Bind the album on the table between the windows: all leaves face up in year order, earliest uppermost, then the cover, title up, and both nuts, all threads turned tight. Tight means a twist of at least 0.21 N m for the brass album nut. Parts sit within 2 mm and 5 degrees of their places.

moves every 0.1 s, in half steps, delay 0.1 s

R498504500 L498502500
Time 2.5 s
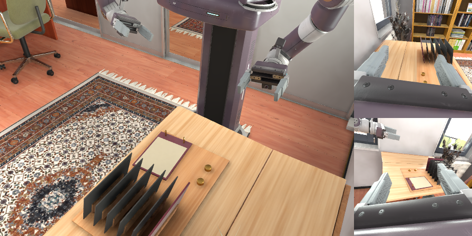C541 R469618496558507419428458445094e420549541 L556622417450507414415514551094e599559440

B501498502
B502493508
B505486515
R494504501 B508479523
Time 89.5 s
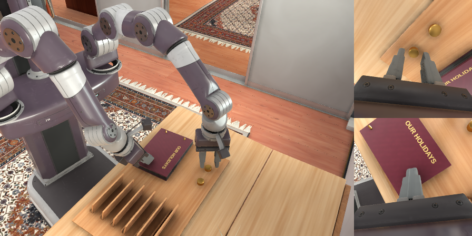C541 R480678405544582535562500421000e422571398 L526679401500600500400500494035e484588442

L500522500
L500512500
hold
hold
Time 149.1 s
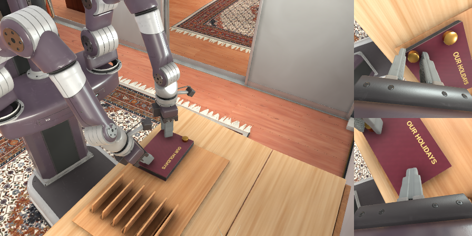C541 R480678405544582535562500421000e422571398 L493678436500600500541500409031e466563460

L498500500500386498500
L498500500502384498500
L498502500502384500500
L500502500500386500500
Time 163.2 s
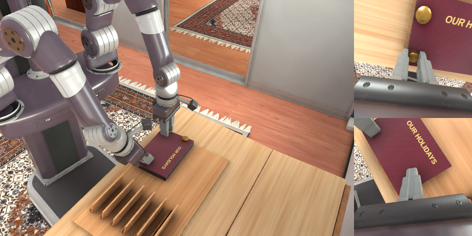C541 R480678405544583535562500421000e422571398 L493678437500600500450500413021e466563460

L498500500500502500510
L498500500500502500509
hold
hold
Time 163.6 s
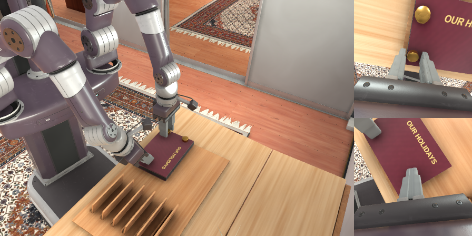C541 R480678405544582535562500421000e422571398 L493678436500600499450499414030e466563460

L498502500502492500500
L498502500502454500500
L500502500500412498500
L500502500500390498500
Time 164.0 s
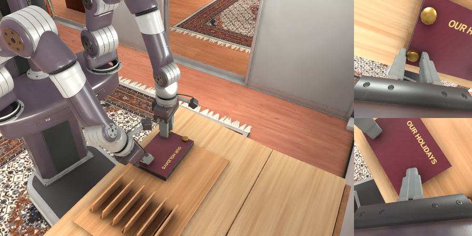C541 R480678405544582535562500421000e422572398 L493678436500600500470500405030e466563460

L498502500500386500500
L498502500502384500500
L500502500502384498500
L500502500500386498500
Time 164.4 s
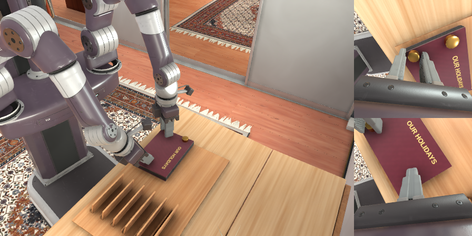C541 R480678405544582535562500421000e422572398 L493678436500600500550500414030e466563460

L498502500500386500500
L498500500500386500500
L500500500502386500500
L500502502502386500500
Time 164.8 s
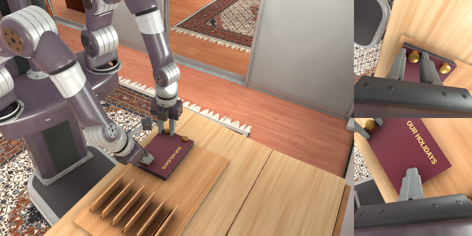C541 R480678405544582535562500421000e422571398 L493678436500600500598500479030e466563460

L498502502500384498500
L498502500500384498500
L498502500500386500500
L500502500502386500500
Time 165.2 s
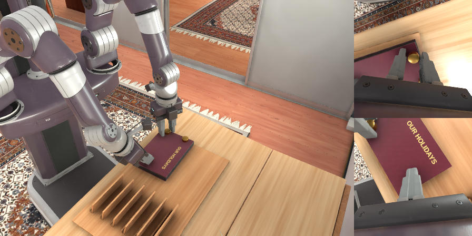C541 R480678405544582535562500421000e422572398 L493678436500600500581500559030e466563460

L500502500502386500500
L498502500500386498500
L498502500500386498500
L498502500500384500500
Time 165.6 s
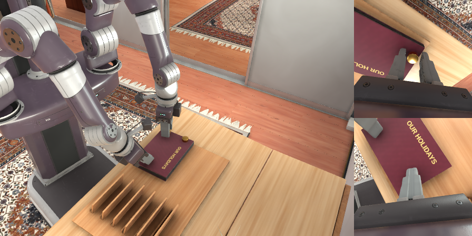C541 R480678405544582535562500421000e422571398 L493678436500600500511500599030e466563460

L500502500500384500500
L500502500500386498500
L500500500500386498500
L498500500500386500500
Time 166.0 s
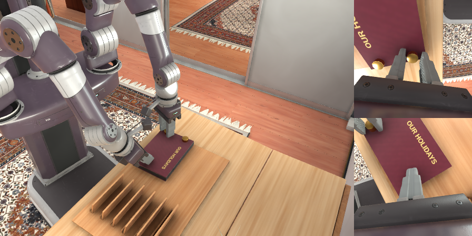C541 R480678405544582535562500421000e422571398 L493678436500600500434500575030e467563460

L498502500500386500500
L498502500502386498500
L500502500502386498500
L500502500500384498500
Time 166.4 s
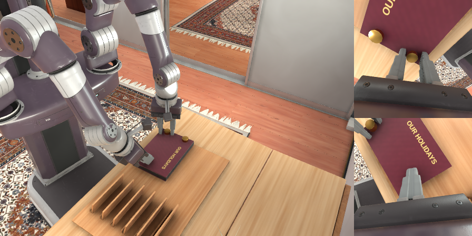C541 R480678405544582535562500421000e422571398 L493678436500600500400500501030e466563460

L500502502500392500500
L498502502500432500500
L498502500500474500500
hold
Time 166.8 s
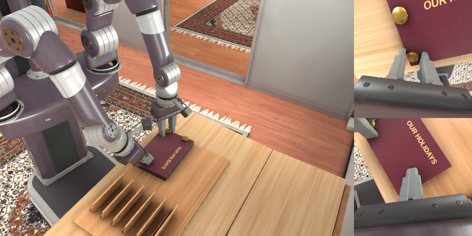C541 R480678405544582535562500421000e422571398 L493678437500600500418500443030e467563460

L500500500500500500470
hold
hold
hold
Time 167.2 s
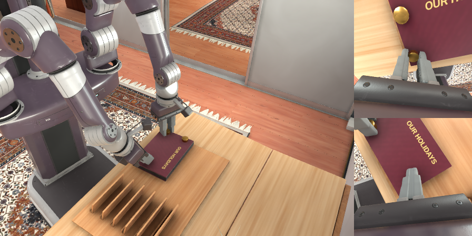C541 R480678405544582535562500421000e422571398 L493678437499600500418500443021e467563460

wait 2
L498502500500548500500
L498502500498594500500
L498502500498616500500
L498502498498618500500
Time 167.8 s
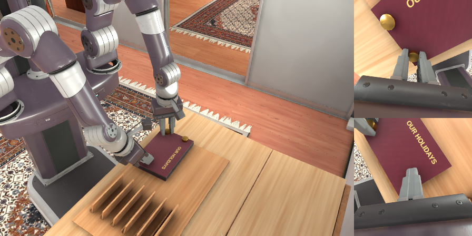C541 R480678405544583535562500421000e422571398 L493678437500600500402500481021e467563460

L498502498498618502500
L496502499498618502500
L496502501500620502500
L498502502500620502500
